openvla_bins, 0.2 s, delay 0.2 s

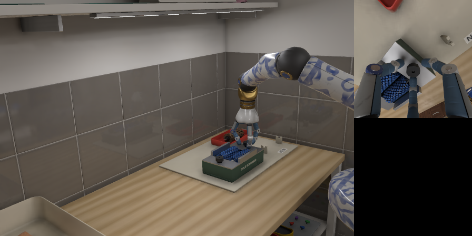R 281 100 1400, 4 96 29, 88 11 -47, 44, tips 0 -30 146, 26 14 146, -26 15 146. Base. Camera 586, -4 -96 -28

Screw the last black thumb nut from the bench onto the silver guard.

128 127 127 126 82 114 78 128 128 128 128 128 128 128 128 128 128 128 128
